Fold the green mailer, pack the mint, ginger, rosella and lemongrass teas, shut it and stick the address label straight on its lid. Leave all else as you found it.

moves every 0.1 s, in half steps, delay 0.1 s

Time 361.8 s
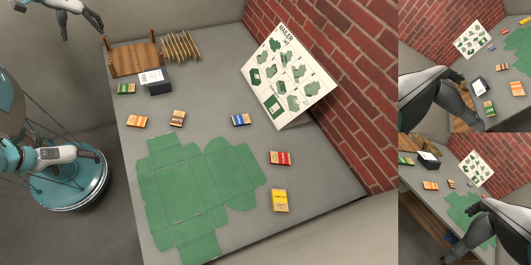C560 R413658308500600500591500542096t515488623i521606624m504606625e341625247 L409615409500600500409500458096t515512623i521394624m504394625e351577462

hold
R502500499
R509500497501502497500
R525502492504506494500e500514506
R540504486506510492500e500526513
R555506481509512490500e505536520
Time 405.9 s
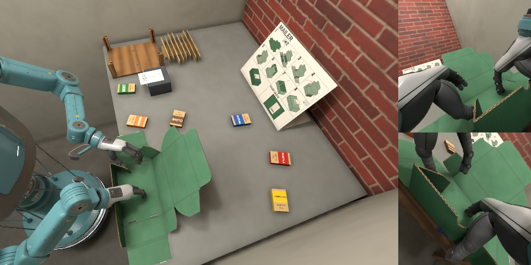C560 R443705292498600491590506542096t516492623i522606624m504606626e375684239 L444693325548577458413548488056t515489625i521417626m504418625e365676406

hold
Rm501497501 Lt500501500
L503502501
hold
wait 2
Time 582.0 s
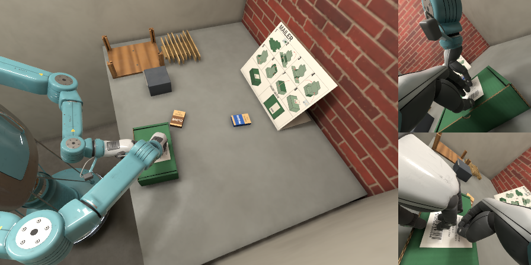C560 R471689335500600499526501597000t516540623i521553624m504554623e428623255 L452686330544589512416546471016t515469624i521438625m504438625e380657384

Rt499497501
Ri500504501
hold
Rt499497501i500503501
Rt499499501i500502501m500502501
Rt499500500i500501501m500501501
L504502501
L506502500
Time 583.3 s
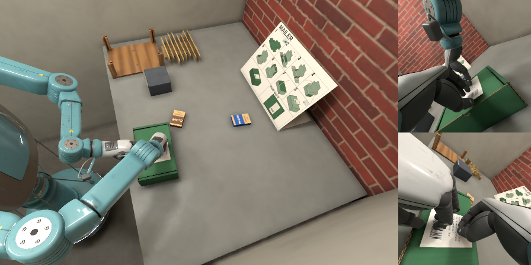C560 R471689335500600498526502597000t516541623i521553624m504555623e428623255 L452686330544589512416546471015t515468624i521438625m504438625e380657384

R498490501t499496501i500504501m500503501 L462460526e507480544
R482476498t499492502i500507502m500505502 L454444550501502496500t500505500i500495500m500495500e508466571
R451470492t500493501m500505501 L462448574505504490500e497468590
R435486484 L474458591507504485500t500505500i500496500m500495500e483478597
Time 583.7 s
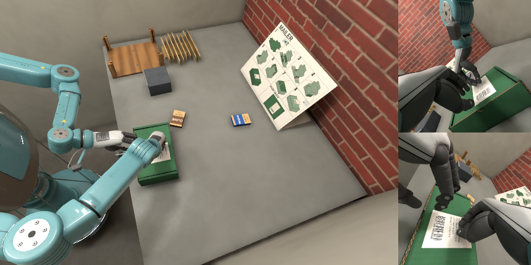C560 R467685334499600497526503597010t515535624i521560625m504560625e427619252 L444676339548587512417549473024t515473624i521434625m504434625e380653397

R440512485 L484462596507504483500i500497500e473482600
R458530489t500499500 L486464596507506483500t500505500i500496500m500496500e464480599
R481538494 L484464596508506480500t500504500i500496500m500496500e455478598
R494530496 L484462596508506480500t500505500i500495500m500496500e448474594
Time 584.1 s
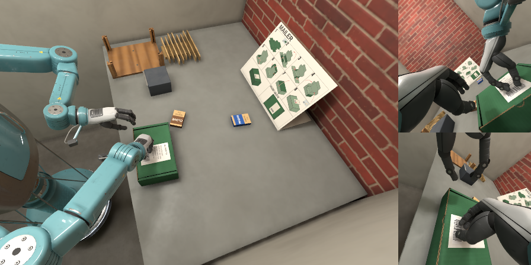C560 R458689332500600498526502597013t515533624i521560625m504561625e426619247 L441668359560579514424561479033t515477624i521429625m504429625e373648418

R499522496i501502500 L486464596508506480500t500504500i500496500m500496500e440474590
L492474575506504485500e449480568
R498520494i501503501m500501501 L496488537
Ri501504501 L501498508502500499500
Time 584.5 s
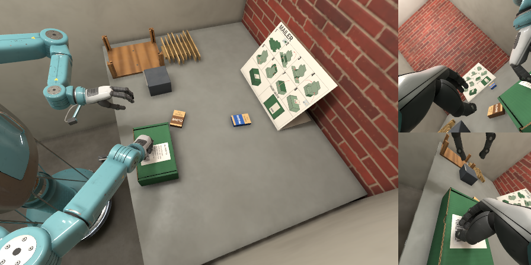C560 R458689332500600498526501597012t515533624i521559625m504561624e426619247 L439662374568572515430570484041t515481624i521425625m504425625e363644432

hold
Ri500504501
R498514494t499496500i500507501m500504501
R501478496499500503500i500508502m500505502
R504438494503502501500t499495501i500509502m500506502
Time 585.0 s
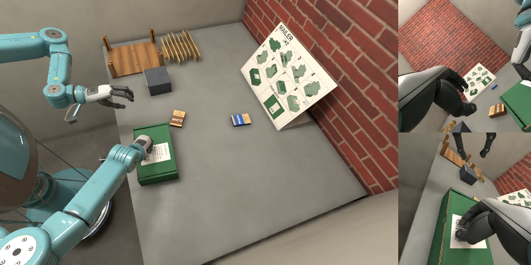C560 R457689332500600498526502597016t515531624i521562625m504563625e426619246 L439662374568572516430570484041t515481624i521425625m504425625e363644432

R513406483509508497500t500496500i500505500m500504500e488460466
R517404464515514495500t500498500i500500499m500501499e479462446
R519408456519516494500t501494500i500504499m500505499e471470434 L500500500
R519414457519514494500t500489500i500509500m500511500e471482440
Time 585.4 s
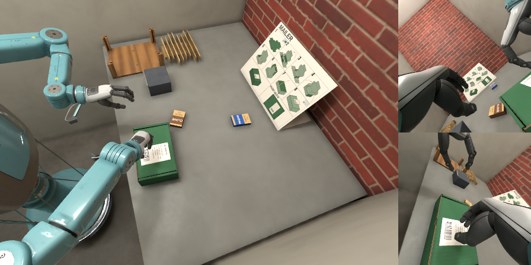C560 R460671327502600506532494594026t515527624i521568625m504567625e422611235 L439662374568572516430570484041t515481624i521425625m504425625e363644432

R512446473511508496500t500489500i500510500e481490464
R505482490i500506500
hold
hold
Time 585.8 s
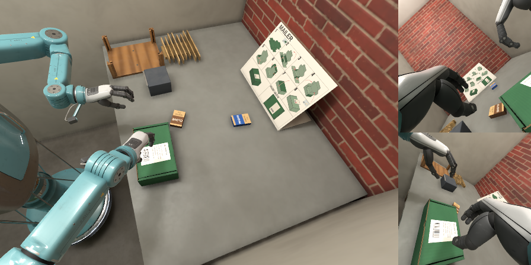C560 R462661323505599513537486592047t515516624i521578625m504578626e419610231 L439662374568572516430569484041t515481624i521425625m504425625e363644432

hold
hold
hold
R500502500
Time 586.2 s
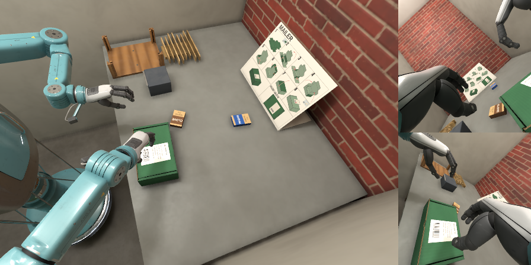C560 R462661323505599513537486592048t515515624i521578625m504578626e419610231 L439662374568572516430570484041t515481624i521425625m504425625e363644432

hold
hold
hold
hold
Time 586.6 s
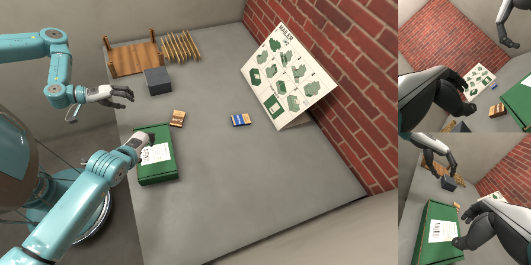C560 R462661323505599513537486592048t515515624i521578625m504578626e419610231 L439662374568572516430569484041t515481624i521425625m504425625e363644432

hold
hold
hold
hold
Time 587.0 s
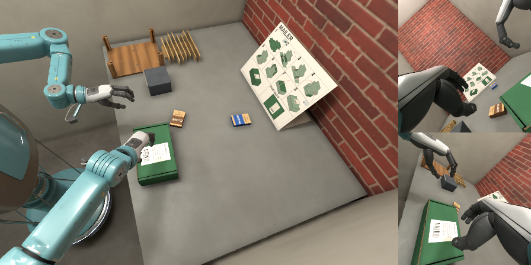C560 R462661323505599513537486592048t515515624i521578625m504578626e419610231 L439662374568572516430569484041t515481624i521425625m504425625e363644432

done
